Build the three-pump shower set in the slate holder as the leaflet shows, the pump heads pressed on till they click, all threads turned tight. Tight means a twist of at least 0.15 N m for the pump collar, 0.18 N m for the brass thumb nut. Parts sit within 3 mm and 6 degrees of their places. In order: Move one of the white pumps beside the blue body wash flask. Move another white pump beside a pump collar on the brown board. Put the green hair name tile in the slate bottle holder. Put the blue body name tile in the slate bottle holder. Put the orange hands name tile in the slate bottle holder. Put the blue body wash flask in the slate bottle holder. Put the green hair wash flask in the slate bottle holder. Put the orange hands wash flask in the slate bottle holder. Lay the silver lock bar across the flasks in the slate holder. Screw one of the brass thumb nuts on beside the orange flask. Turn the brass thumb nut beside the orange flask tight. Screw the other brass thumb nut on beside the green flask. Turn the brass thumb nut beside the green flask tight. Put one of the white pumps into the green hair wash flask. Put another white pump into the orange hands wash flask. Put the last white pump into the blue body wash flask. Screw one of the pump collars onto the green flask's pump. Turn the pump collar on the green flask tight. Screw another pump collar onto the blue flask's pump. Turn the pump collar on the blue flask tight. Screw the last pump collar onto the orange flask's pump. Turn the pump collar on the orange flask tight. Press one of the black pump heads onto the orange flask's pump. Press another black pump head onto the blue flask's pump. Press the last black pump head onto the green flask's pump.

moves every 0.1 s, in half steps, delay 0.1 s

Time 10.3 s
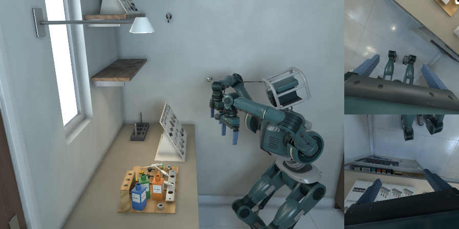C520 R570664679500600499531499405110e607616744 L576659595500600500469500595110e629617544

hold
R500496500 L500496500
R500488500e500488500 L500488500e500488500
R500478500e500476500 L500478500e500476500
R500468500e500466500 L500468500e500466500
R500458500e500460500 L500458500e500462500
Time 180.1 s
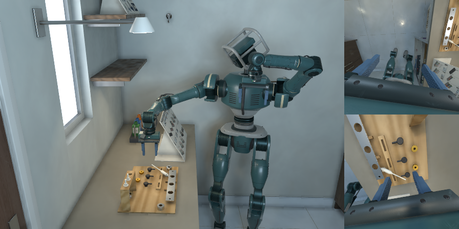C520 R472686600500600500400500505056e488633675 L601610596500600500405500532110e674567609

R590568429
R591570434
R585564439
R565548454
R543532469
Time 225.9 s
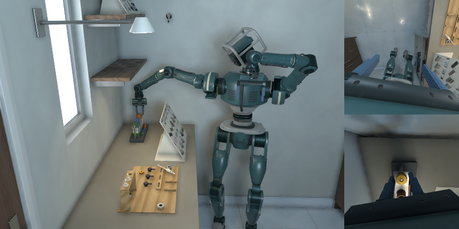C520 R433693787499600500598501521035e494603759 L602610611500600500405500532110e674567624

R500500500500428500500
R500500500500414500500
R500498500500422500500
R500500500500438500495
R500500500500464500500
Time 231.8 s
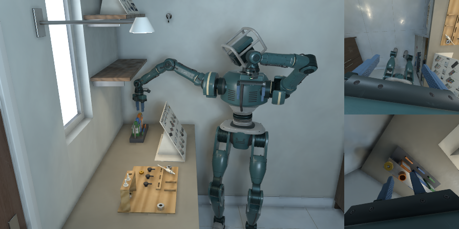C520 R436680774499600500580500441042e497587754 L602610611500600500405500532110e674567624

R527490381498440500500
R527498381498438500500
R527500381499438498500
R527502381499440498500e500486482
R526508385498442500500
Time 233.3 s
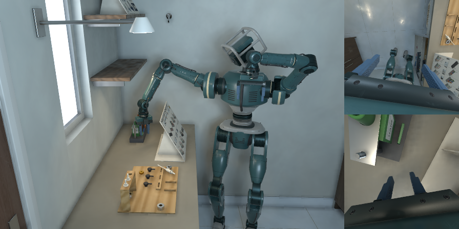C520 R450702712500600500589500545042e489589738 L602610611500600500405500532110e674567624

hold
B503501500
B512503500
B524507500
B537511500
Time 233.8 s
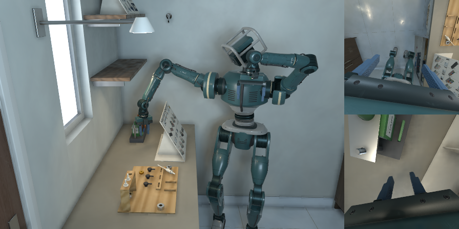C520 R450701709499600499589501545042e489588736 L602609608500600500405500532110e674567622

R501500496500498500500 B547513500
R500500498 B554515500
R500502500500500500500 B559517500
B561518499
B560517499
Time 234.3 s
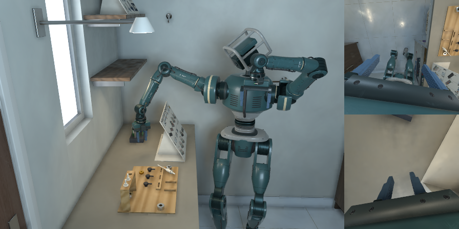C520 R448702680499600499589501545042e488588710 L600610579500600500405500532110e673567595

B556516500
B550514500
B542512500
B531509500
B518505500
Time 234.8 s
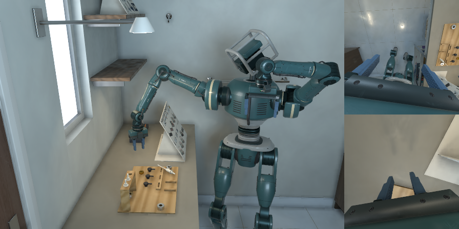C520 R447702652499600499589501545042e487588680 L599610550500600500405500532110e672567565

hold
R499500504
hold
hold
hold
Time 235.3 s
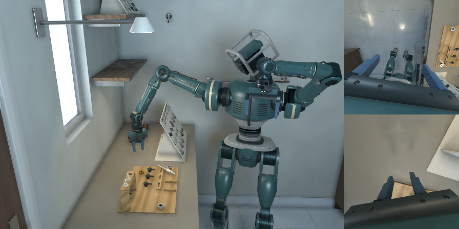C520 R447702650499600499589501545042e487588675 L599610548500600500405500532110e672567561

hold
hold
R503502486
R508506467
R515510440
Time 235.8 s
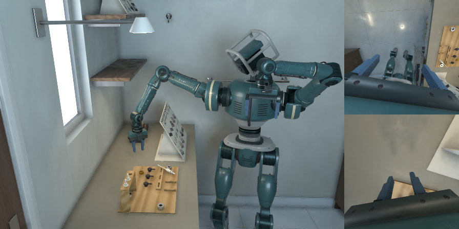C520 R448702647499600499589501545042e487589675 L599610548500600500405500532110e672567561

R518512416
R522514400
R523516395
R522516398
R521514406
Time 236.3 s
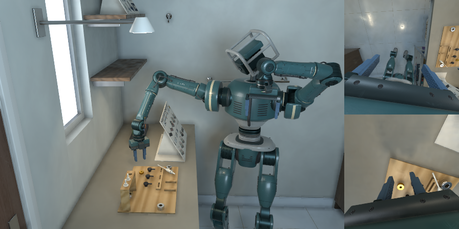C520 R453706623500600500589500545042e483595667 L599610548500600500405500532110e672567561

R515510430
R509504453
R504500476498498500500
hold
hold
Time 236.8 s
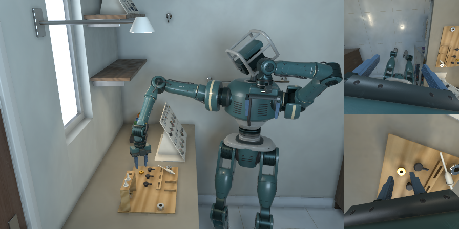C520 R456708610500600500589500546042e481601659 L599610548500600500405500532110e672567561

hold
R500500498
R500504498
R500512500
R500522502
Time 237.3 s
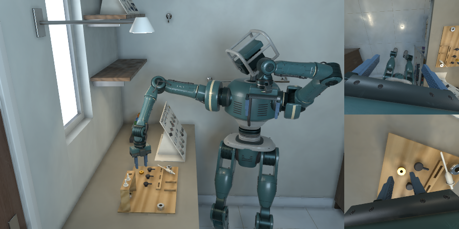C520 R456708610500600499589500546042e481601659 L599610548500600500405500532110e672567561

R500534502
R498538500
R498536500
R500528500
R500518500
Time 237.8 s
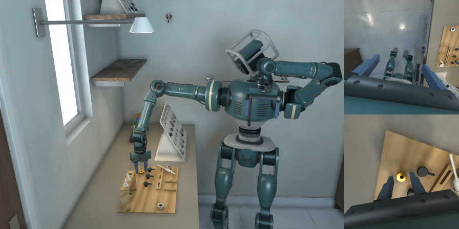C520 R456717610500600499589500546042e480606654 L599610548500600500405500532110e672567561

R500508500500500502460
R500504500500500502460
R500500500500500500462
R500500500
hold
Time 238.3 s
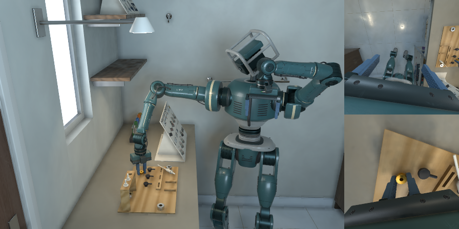C520 R456719610500600499589501546026e480607653 L599610548500600500405500532110e672567561

hold
R500496500
R500490502500498500500
R496480516500486500500
R492466533500470500500
R491462545500456500500e506484567
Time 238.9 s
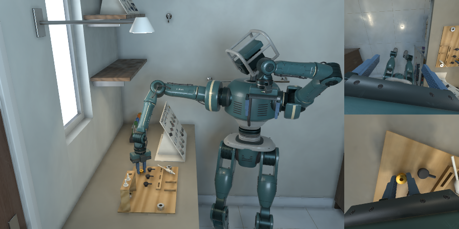C520 R456717611500600499587501550026e480606655 L599610548500600500405500532110e672567561

R493464554500448498500e510466544
R490466559500444498500e513450522
R484460566500436500500e517446525
R483456578500426500500
R482452584500422500500
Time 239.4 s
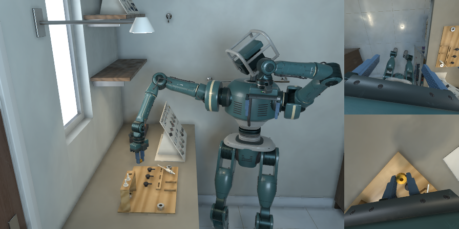C520 R453706626500600499553501585026e483596667 L599610547500600500405500532110e672567561

R484452585502422500500
R484452585502420500500
R482454584502420500500
R480456584500422500500
R482458582500422500500
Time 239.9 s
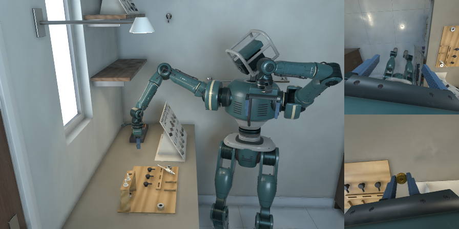C520 R448694649500600499483501599026e490585680 L599610548500600500405500532110e672567561

R482468582500420500500
R482480582500420500500
R480492582500420500500
R480498582501420502500
R482500582501420502500
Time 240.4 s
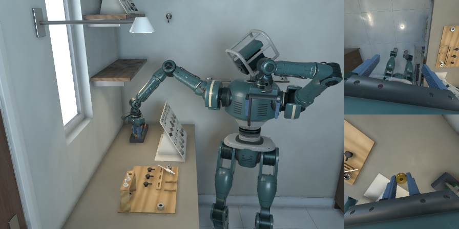C520 R443687671500600498422501562026e497584693 L599610548500600500405500532110e672567561

R482498582500420500500
R481500580500420500500e513534540
R481500580500422500500
R482500582500420500500
R482500582502420500500
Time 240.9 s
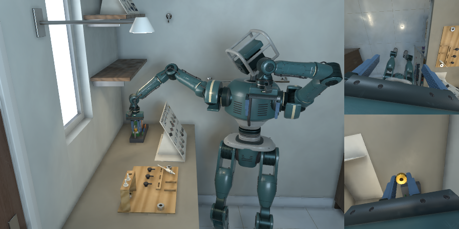C520 R438687693500600498400500494026e501592704 L599610548500600500405500532110e672567561

R482500582502420500500
R480500582500420500500
R481500578500424502500e504550519
R485500572501430502500e504546515
R488500557502446500500
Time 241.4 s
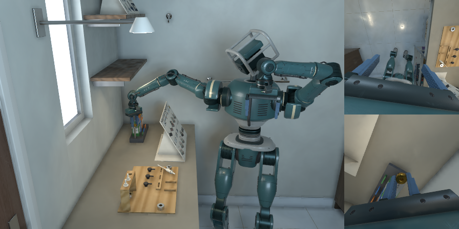C520 R433687715500600498430498429026e502603709 L599610548500600500405500532110e672567561

R492498535502466500500
R496500516502484500500
R499500506500494500500
R500500500500498500500
hold
